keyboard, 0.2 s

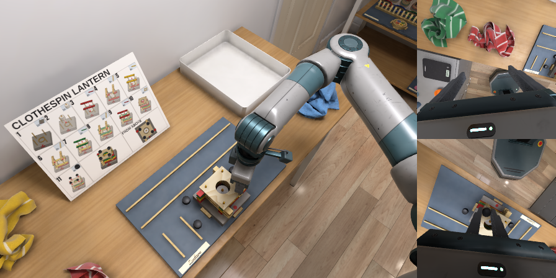R 116 779 363, 0 100 0, -37 0 -93, 25. L -271 594 -49, 0 100 0, 37 0 93, 128. Base. Camera 898, 2 83 56, 100 -3 0

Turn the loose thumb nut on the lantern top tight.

R> e24 x25
